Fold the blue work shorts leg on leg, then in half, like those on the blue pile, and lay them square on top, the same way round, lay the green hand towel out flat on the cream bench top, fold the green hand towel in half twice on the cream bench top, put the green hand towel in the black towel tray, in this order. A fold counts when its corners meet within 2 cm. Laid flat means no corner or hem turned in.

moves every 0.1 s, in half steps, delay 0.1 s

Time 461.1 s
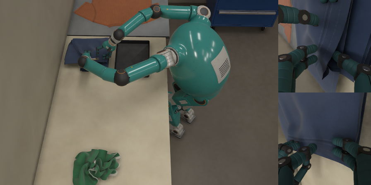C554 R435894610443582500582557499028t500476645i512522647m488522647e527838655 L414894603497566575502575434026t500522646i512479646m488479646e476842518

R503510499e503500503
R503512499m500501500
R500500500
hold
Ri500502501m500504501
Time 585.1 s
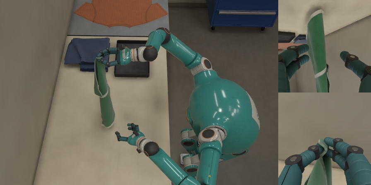C554 R456771493401514500498479598000t500492647i512507648m488504646e531799557 L481856441442545568420482443060t500539646i512462646m488462647e570834352

L499520487504512500500
L500516491503510499500
L501512494503506499500
hold
hold
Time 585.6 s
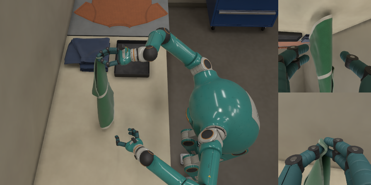C554 R456771493401514500498479598000t500492647i512507648m488504646e531799557 L481861438450542575414485451060t500539646i512462646m488462647e571835351

L500500500
hold
hold
hold
hold
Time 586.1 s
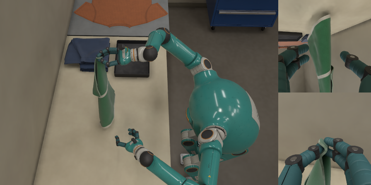C554 R456771493401514500498479598000t500492647i512507648m488504646e531799557 L481861438450542575414485451060t500539646i512462646m488462647e571835351

hold
hold
hold
hold
hold
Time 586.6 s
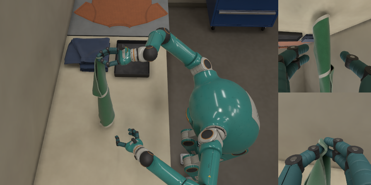C554 R456771493401514500498479598000t500492647i512507648m488504646e531799557 L481861438450542575414485451060t500539646i512462646m488462647e571835351

hold
hold
hold
hold
hold
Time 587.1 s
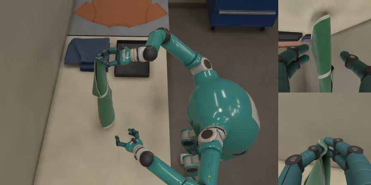C554 R456771493401514500498479598000t500492647i512507648m488504646e531799557 L481861438450542576414485451060t500539646i512462646m488462647e571835351

hold
hold
hold
hold
hold
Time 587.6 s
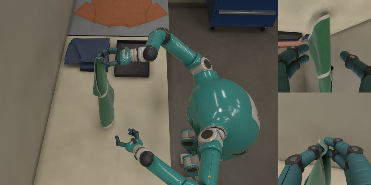C554 R456771493401514500498479598000t500492647i512507648m488504646e531799557 L481861438450542576414485451060t500539646i512462646m488462647e571835351

hold
hold
hold
hold
hold
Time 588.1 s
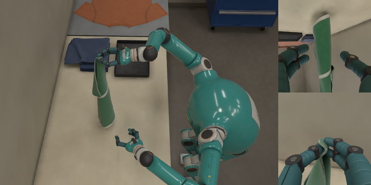C554 R456771493401514500498479598000t500492647i512507648m488504646e531799557 L481861438450542575414485451060t500539646i512462646m488462647e571835351

hold
hold
hold
hold
hold
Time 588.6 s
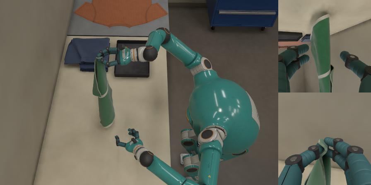C554 R456771493401514500498479598000t500492647i512507648m488504646e531799557 L481861438450542575414485451060t500539646i512462646m488462647e571835351

hold
hold
hold
hold
hold
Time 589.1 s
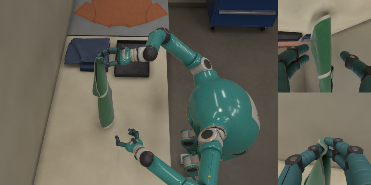C554 R456771493401514500498479598000t500492647i512507648m488504646e531799557 L481861438450542575414485451060t500539646i512462646m488462647e571835351

hold
hold
hold
hold
hold
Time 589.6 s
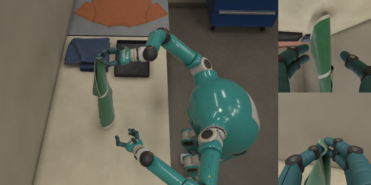C554 R456771493401514500498479598000t500492647i512507648m488504646e531799557 L481861438450542575414485451060t500539646i512462646m488462647e571835351

hold
hold
hold
hold
hold
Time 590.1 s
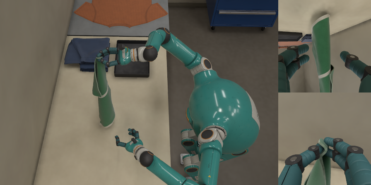C554 R456771493401514500498479598000t500492647i512507648m488504646e531799557 L481861438450542575414485451060t500539646i512462646m488462647e571835351

hold
hold
hold
hold
hold
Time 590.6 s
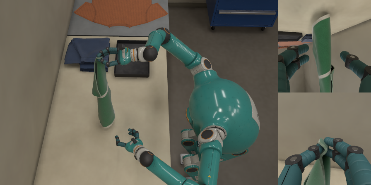C554 R456771493401514500498479598000t500492647i512507648m488504646e531799557 L481861438450542575414485451060t500539646i512462646m488462647e571835351

hold
hold
hold
hold
hold
